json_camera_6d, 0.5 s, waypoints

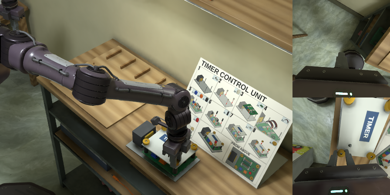R 101 218 1592, 1 75 66, 52 -57 64, 25. L -595 -310 2115, 0 75 67, 89 30 -34, 0. Base. Camera 1307, 0 -75 -66
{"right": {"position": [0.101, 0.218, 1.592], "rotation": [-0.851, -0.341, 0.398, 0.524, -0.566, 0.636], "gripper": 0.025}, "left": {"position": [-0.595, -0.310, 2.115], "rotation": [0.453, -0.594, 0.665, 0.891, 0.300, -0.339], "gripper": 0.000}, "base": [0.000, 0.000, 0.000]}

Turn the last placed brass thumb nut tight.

{"right": {"position": [0.101, 0.218, 1.592], "rotation": [0.083, -0.663, 0.744, 0.997, 0.054, -0.063], "gripper": 0.000}, "left": {"position": [-0.595, -0.310, 2.114], "rotation": [0.453, -0.593, 0.665, 0.891, 0.301, -0.339], "gripper": 0.000}, "base": [0.000, 0.000, 0.000]}
